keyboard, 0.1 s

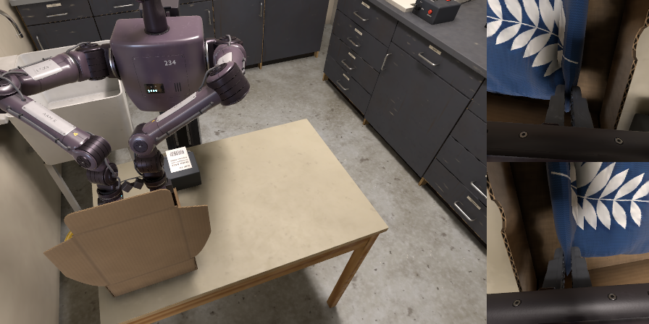R -390 916 569, 6 98 -16, 33 -17 -93, 8. L -263 917 615, 6 98 -17, -33 18 93, 7. Base. Camera 1759, 0 74 67, 100 0 0

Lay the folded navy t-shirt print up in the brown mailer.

R> a1 r1 w2 x1 L> a1 r1 w2
